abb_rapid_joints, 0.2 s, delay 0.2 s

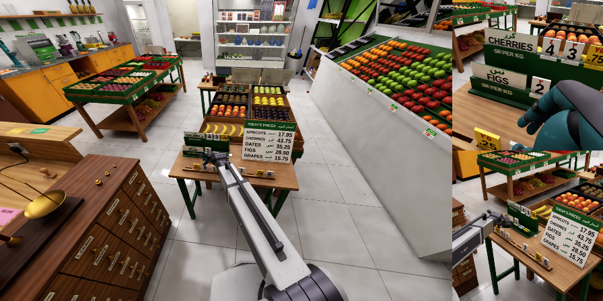R joints -22 81 107 10 -34 33, 711 326 101, 6 53 -84, 99 -11 1, 20, tips 14 30 122, 23 65 123, 6 65 123, -9 31 78, -18 32 70. Torso joints 653. Base. Camera 37 173 838, 73 1 -68, 2 -100 0
MoveAbsJ [-22.0,81.1,106.6,9.9,-33.7,33.3], vmax, fine, tool0;
g_MoveTo 20.2;
Set_thumb [14.4,29.7,122.5];
Set_index [23.3,64.9,123.2];
Set_middle [6.2,64.9,123.2];
Set_ring [-8.6,31.4,78.4];
Set_little [-18.4,32.4,70.3];
Set_torso [652.5];
Set_base [0.0,0.0,0.0];

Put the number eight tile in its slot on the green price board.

MoveAbsJ [-21.7,80.1,111.0,11.1,-33.2,32.5], vmax, fine, tool0;
g_MoveTo 16.4;
Set_thumb [15.4,32.7,122.5];
Set_index [23.4,60.9,123.2];
Set_middle [6.2,61.9,123.2];
Set_ring [-8.6,31.3,78.1];
Set_little [-18.3,32.4,70.0];
Set_base [-0.1,0.0,0.0];
